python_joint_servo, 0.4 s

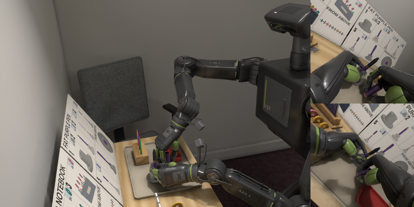R joints 95 29 -103 108 -126 67 -104, 501 -43 41, -1 -2 -100, 97 24 -1, 8, tips 15 36 125, 24 57 125, 6 60 125, -10 43 56, -22 42 51. L joints 18 12 -27 106 18 -38 82, 555 -8 57, 34 -90 -28, -94 -35 -1, 0, tips 15 -39 123, 16 -60 125, 7 -45 63, -10 -43 56, -22 -42 51. Torso joints 299. Base. Camera 721 919 723, -17 -90 -41, -97 22 -7
right.servo_j([1.656, 0.505, -1.801, 1.888, -2.192, 1.161, -1.823])
right.gripper.move(0.008)
right.move_thumb(0.015, 0.036, 0.125)
right.move_index(0.024, 0.057, 0.125)
right.move_middle(0.006, 0.060, 0.125)
right.move_ring(-0.010, 0.043, 0.056)
right.move_little(-0.022, 0.042, 0.051)
left.servo_j([0.323, 0.212, -0.479, 1.842, 0.322, -0.661, 1.433])
left.gripper.move(0.000)
left.move_thumb(0.015, -0.039, 0.123)
left.move_index(0.016, -0.060, 0.125)
left.move_middle(0.007, -0.045, 0.063)
left.move_ring(-0.010, -0.043, 0.056)
left.move_little(-0.022, -0.042, 0.051)
torso.move(0.299)
base.move(0.000, 0.000, 0.000)

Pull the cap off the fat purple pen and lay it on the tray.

right.servo_j([1.643, 0.500, -1.807, 1.880, -2.204, 1.153, -1.820])
right.gripper.move(0.000)
right.move_thumb(0.015, 0.046, 0.122)
right.move_index(0.023, 0.053, 0.124)
right.move_middle(0.006, 0.053, 0.122)
left.servo_j([0.323, 0.212, -0.479, 1.841, 0.322, -0.659, 1.432])
left.gripper.move(0.001)
left.move_thumb(0.019, -0.076, 0.102)
left.move_index(0.028, -0.009, 0.087)
